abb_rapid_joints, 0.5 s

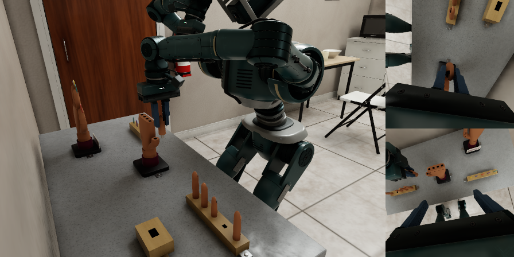R joints 136 33 -79 126 -63 97 -83, 294 -86 368, 43 -1 -90, -2 -100 0, 110. L joints 115 26 -105 95 -68 85 -24, 457 86 214, 0 1 -100, 100 2 0, 19. Torso joints 310. Base. Camera 740 773 510, -45 -80 -40, -87 50 -3
T_ROB_R: MoveAbsJ [135.7,33.2,-79.4,125.8,-63.2,97.3,-83.3], vmax, fine, tool0;
T_ROB_R: g_MoveTo 110.0;
T_ROB_L: MoveAbsJ [114.9,25.9,-105.1,94.5,-68.0,85.4,-24.1], vmax, fine, tool0;
T_ROB_L: g_MoveTo 19.1;
Set_torso [309.9];
Set_base [0.0,0.0,0.0];

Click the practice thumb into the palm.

T_ROB_R: MoveAbsJ [135.7,33.2,-79.4,125.8,-63.2,97.2,-83.3], vmax, fine, tool0;
T_ROB_L: MoveAbsJ [112.5,17.7,-104.2,89.1,-68.4,84.0,-21.3], vmax, fine, tool0;
T_ROB_L: g_MoveTo 0.0;
Set_base [-0.2,-0.2,0.0];
